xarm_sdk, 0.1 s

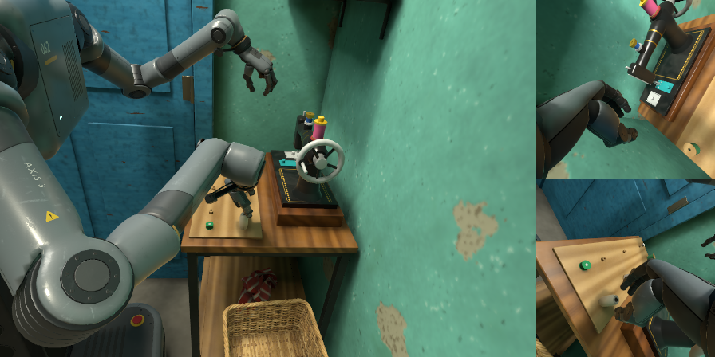R 481 -27 78, 34 7 -94, -18 98 1, 34, tips 17 22 123, 26 72 125, 6 73 124, -13 40 66. L 592 351 284, 17 30 -94, -87 49 0, 31, tips 17 -22 123, 26 -70 124, 6 -71 124, -13 -40 67. Base. Camera 332 -662 548, 26 82 -50, 96 -25 10
right.set_servo_cartesian([480.9, -27.4, 78.2, 179.5, 20.4, -169.7])
right.set_gripper_position(305)
right.move_thumb(16.8, 21.5, 123.2)
right.move_index(25.9, 72.5, 124.7)
right.move_middle(5.6, 72.6, 124.2)
right.move_ring(-13.1, 40.0, 66.5)
left.set_servo_cartesian([591.9, 350.9, 283.9, 180.0, 19.9, -119.4])
left.set_gripper_position(279)
left.move_thumb(17.3, -22.5, 123.5)
left.move_index(25.6, -70.1, 124.3)
left.move_middle(5.6, -70.8, 124.0)
left.move_ring(-13.1, -40.1, 66.6)
base.move(0.0, 0.0, 0.0)

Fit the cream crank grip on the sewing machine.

right.set_servo_cartesian([480.8, -27.6, 75.8, 179.5, 20.4, -169.8])
right.set_gripper_position(306)
right.move_thumb(16.9, 21.3, 123.3)
right.move_index(25.4, 72.5, 124.7)
right.move_middle(5.6, 72.7, 124.2)
right.move_ring(-13.2, 39.9, 66.5)
left.set_servo_cartesian([592.0, 351.1, 283.8, 180.0, 19.8, -119.4])
left.set_gripper_position(278)
left.move_thumb(17.2, -22.6, 123.5)
left.move_index(25.9, -69.7, 124.3)
left.move_ring(-13.2, -40.2, 65.8)
